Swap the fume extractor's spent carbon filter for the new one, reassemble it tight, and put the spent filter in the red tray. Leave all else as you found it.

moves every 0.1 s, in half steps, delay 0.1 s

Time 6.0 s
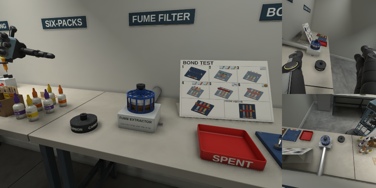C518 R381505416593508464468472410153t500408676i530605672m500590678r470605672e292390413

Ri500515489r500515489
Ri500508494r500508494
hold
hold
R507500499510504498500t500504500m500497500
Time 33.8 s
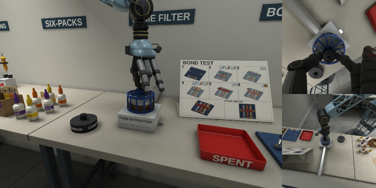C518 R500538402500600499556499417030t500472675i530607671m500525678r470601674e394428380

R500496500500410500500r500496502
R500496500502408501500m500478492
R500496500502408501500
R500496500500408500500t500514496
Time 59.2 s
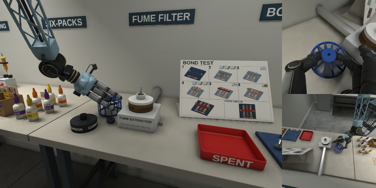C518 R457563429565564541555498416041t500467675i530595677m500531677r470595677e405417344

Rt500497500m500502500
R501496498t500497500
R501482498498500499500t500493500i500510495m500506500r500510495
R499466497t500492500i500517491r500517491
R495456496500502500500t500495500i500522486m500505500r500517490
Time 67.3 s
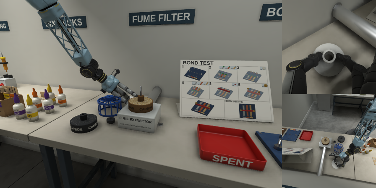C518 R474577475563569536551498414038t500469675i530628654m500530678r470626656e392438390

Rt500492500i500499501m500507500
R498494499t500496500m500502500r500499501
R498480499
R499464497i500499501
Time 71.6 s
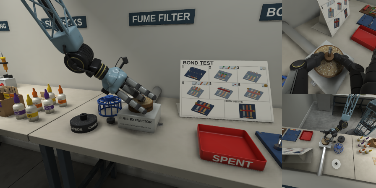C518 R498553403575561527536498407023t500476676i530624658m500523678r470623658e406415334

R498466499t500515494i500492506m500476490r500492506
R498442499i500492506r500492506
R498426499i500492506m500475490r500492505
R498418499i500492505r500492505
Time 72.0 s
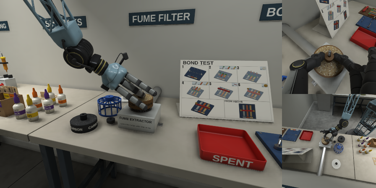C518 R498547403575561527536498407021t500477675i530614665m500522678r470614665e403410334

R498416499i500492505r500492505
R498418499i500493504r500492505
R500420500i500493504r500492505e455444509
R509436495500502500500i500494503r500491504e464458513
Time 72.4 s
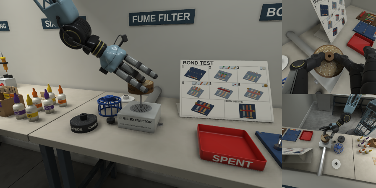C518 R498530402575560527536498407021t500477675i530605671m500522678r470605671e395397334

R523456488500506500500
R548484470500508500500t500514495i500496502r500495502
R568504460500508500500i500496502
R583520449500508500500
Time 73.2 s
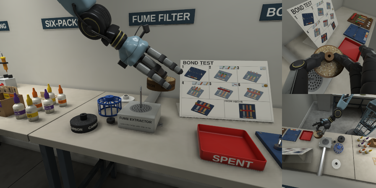C518 R520527389576561521528498404021t500477675i530596676m500522678r470595676e398401334

R584538447501508498500
R582538451501508498500
R584538447501508498500
R582538451499506497500
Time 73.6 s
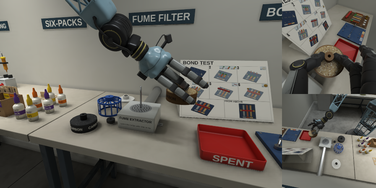C518 R538535378577561517523498403021t500477675i530596676m500522678r470595676e406415333

R583540449498506499500
R582542451500506500500
R582542451501508498500
R576550450501508498500
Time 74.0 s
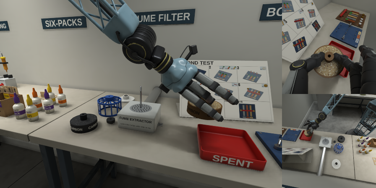C518 R556543368577562514519498402021t500477675i530596676m500522678r470595676e412431335

R568556458499508497500
R549554471499508497500
R530544487499508497500
R511526494
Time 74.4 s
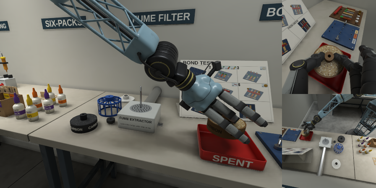C518 R570555359578562510514498401021t500477675i530596676m500522678r470595676e417452341

R503510499
hold
hold
Ri500506497r500505498
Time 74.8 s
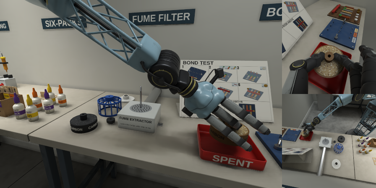C518 R571558358579561508512498401021t500477675i530596676m500522678r470595676e417458343

Ri500514492r500514492
Ri500514492r500514492
Ri500514491r500514492
Ri500513490r500514491
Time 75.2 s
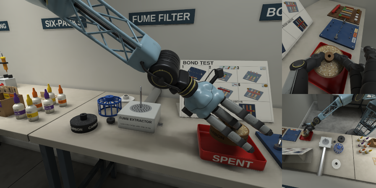C518 R571558358579561508512498401021t500477675i530608669m500522678r470607669e417458343

Ri500513490r500513491
Ri500511491r500512491
Rr500509492
Ri500505496
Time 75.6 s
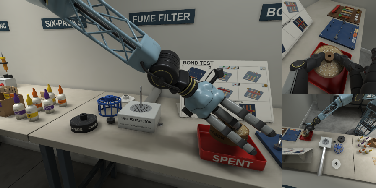C518 R571558358579561508512498401021t500477675i530622659m500522678r470623659e417458343

hold
hold
R500514500
R500530500
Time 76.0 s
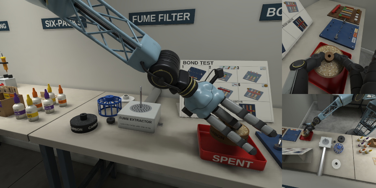C518 R571558358579561508512498401021t500478675i530627655m500522678r470621660e417458343

R498546499
R500544500
R498538499
R499526502
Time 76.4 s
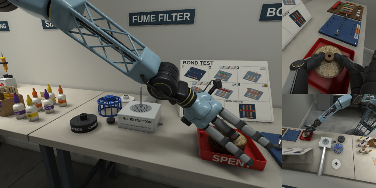C518 R571567358579561508512498401021t500477675i530626655m500522678r470621660e418465343

R500512500
hold
hold
hold
Rt500511496m500481493r500504497
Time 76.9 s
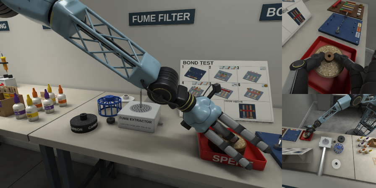C518 R571569358579561508512498401021t500477675i530626655m500522678r470621660e418468342

Rt500504499m500493498r500502499
Rt500499500m500501500r500500501
hold
Rt500499500
Rt500499500m500500499
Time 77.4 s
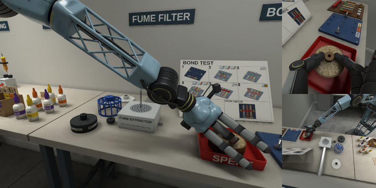C518 R571570358579561508512498401025t500476675i530626655m500524678r470620661e418468342

Rt500497500m500502500r500499501
R500492500m500502500
R500478500t500494500m500506500r500502499
R494464499t500491500i500499501m500508500r500503497
R477464497500498500500t500490500m500509500r500504497
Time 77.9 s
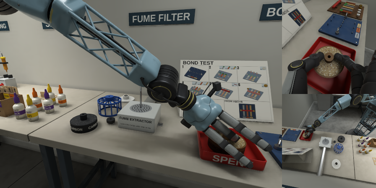C518 R571567358579561508512498401033t500472675i530626655m500527678r470621661e418467342

R458468497499496502500
R435472500501494503500i500499501
R418472508501492503500r500502498
R404476515501492503500
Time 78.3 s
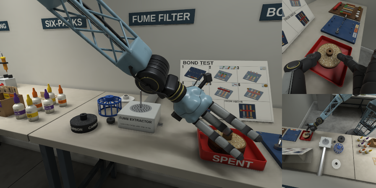C518 R561561358579561510514498401048t500463675i530625656m500535678r470623658e417450333

R395482522499492502500r500501499
R388490528499492502500
R386496527501492503500
R389500526501492503500e480446470
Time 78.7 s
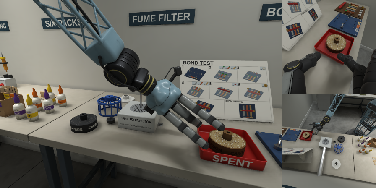C518 R539557363578561514519497402049t500463675i530625657m500535678r470624657e414432320

R388502528501492503500e481450479
R389502530498492504500e480454480
R388502528498492504500e482460481
R388502528501492503500e482464486
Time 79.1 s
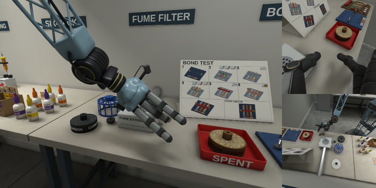C518 R515557369576562518525497403049t500463675i530625657m500535678r470625657e410422314

R387502530501492503500e484468491
R388504528501492503500
R389502526499492502500
R388502528499492502500
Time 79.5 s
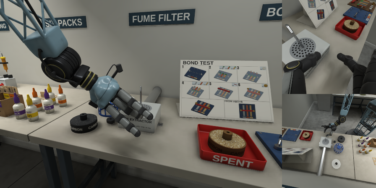C518 R492557375574563522530498405049t500463675i530625657m500535678r470625657e406415312

R386502531499492502500
R387504530499492502500
R388504528501492503500
R390502528501494503500
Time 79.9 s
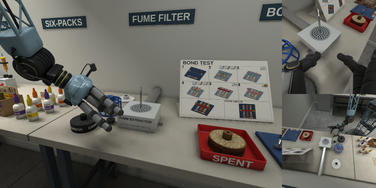C518 R468557382573564526536497407049t500463675i530625657m500535678r470625657e404410313

R390502528499494502500
R390506528499494502500
R394512528499494502500
R416518523499494502500
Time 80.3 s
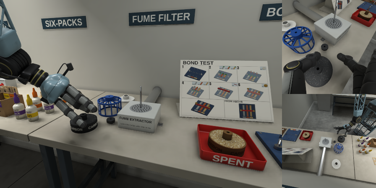C518 R445558388571565529540498408049t500463675i530625657m500535678r470625657e403408318

R443520517499492502500
R471514507
hold
R500502500
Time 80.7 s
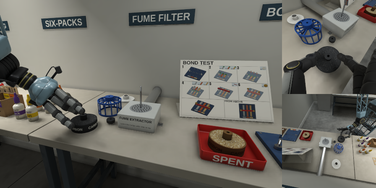C518 R434561390569565531543498410049t500463675i530625657m500535678r470625657e405412322

hold
hold
hold
R505516504t500502500m500497500
R508536506t500506500m500494500
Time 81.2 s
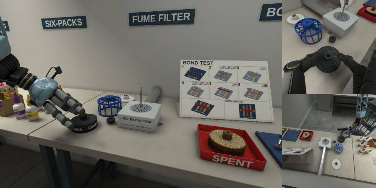C518 R434561390569565531543498410049t500463675i530625657m500535678r470625657e405412322

R513546506t500509500m500491500
R511540505t500511500m500489500
R506524502t500511500m500489500
R502508501500498500500t500505499i500499501m500492498r500498502
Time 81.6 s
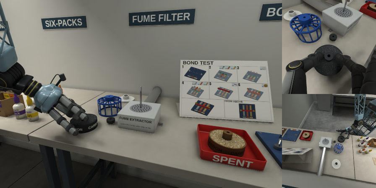C518 R436569392569565532544498410034t500470675i530625657m500527678r470625657e409420323

Rt500499500i500499500m500501500r500501500
Rt500506498i500499501m500489496r500498502
Rt500516495i500496503m500476491r500495504
R500496500t500524490i500494505m500464483r500491507
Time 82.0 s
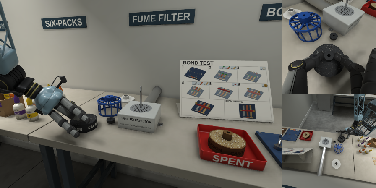C518 R437570392568565532544498410026t500474675i530622660m500523678r470625657e410421323

R502478501i500491507r500491507
R504452502500502500500t500523491i500492506m500468485r500494505
R514422502t500521492i500492506m500469486r500497502
R528404506500504500500i500492505m500470486r500499501
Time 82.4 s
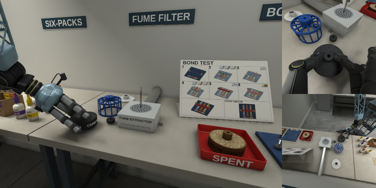C518 R437566392569565532544498410021t500476675i530614666m500520677r470610669e407417322

R548402510t500520492i500492505m500471487
R564408513500502500500r500497502
R579418514500502500500i500493504m500472488r500498501
R587424516500504500500
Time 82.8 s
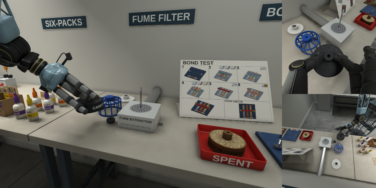C518 R446547394569565530542498409021t500476675i530606671m500520677r470609670e396398321

R591432517t500519493i500495503r500499501
R592438518500502500500i500496502r500497502
R595440517500502500500
R597442518m500473488r500499500
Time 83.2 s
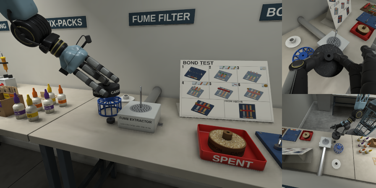C518 R465533397570566529540498408021t500476675i530600675m500520677r470607671e389389323

R597446518500502500500
R598454516501504498500i500499500r500499500
R591472516501504498500r500496502
R577496514500504500500i500498500r500495503
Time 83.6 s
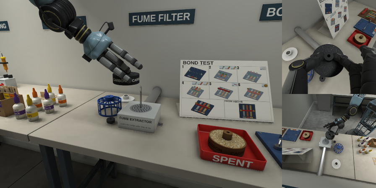C518 R486522401570566528538498408021t500476675i530598675m500520677r470605672e387387328

R551520509i500497501r500495503
R524534504
R506526501499502497500
R501510498
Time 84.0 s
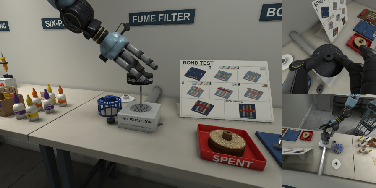C518 R498524403570566527537498407021t500476675i530595676m500520677r470599675e391393333

hold
hold
R501504498
R503510499
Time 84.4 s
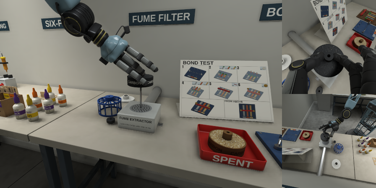C518 R498526403571566526536497407021t500476675i530594676m500520677r470599675e392394334

R501518498
R501524498
R498526499
R499522502
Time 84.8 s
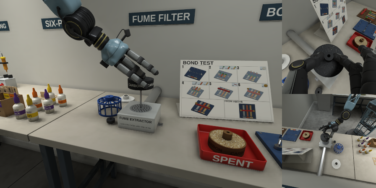C518 R498529402571566526536497407021t500476675i530594676m500520677r470599675e394396333

R500520500
R498516499
R498510499
hold
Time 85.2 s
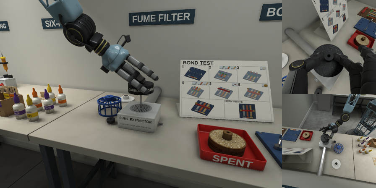C518 R498534403571566526536497407021t500476675i530594676m500520677r470599675e397400332

hold
R501514498
R501530498
R500552500
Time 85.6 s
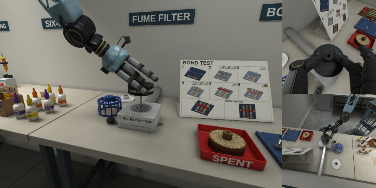C518 R498535403571566526536497407021t500476675i530594676m500520677r470599675e397401332

R500560500
R498560499
R500552500
R499540502
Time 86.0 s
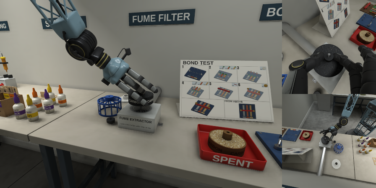C518 R498547402571566526536497407021t500476675i530594676m500520677r470599675e403410331

R499528502
R498512499
R498504499
hold
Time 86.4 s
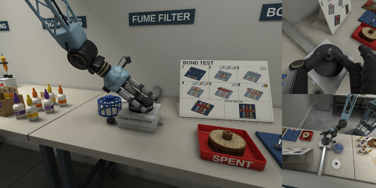C518 R498553403571565526536497407021t500476675i530594676m500520677r470599675e406415331

hold
Rt500510497m500486495
R500500500t500499500m500499500
Rm500501500
R500500500
Rt500499500
Rm500500499
Rt500495500i500502499m500505500r500502499
R500494500t500497500i500506497m500504500r500505497
R500478500t500492500i500514493m500507501r500511493
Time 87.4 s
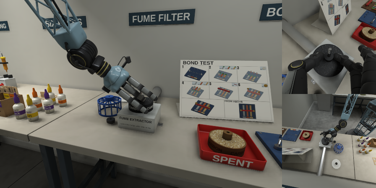C518 R498553403571565526536498407027t500473675i530594676m500523677r470599675e406415331

R494464499t500491500i500517491m500509500r500514491
R480460496t500489500i500516490m500511500r500515490
R462460501499498502500t500489500i500516489m500512500r500515489
R443460517499494502500t500493500i500513490r500511491
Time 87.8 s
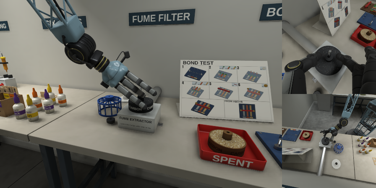C518 R496547402571565526536498407046t500464676i530611668m500533677r470612667e403410331

R432466540499492502500r500507494
R437484571499492502500
R447504597499494502500i500502498r500502498
R459520609499496502500
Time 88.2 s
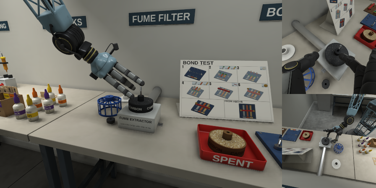C518 R484541410569566529541498409060t500458675i530622659m500541678r470623658e398402334

R468526610499496502500i500503497r500501499
R473528608499494502500
R472530610499494502500
R472528610500496500500e497540573
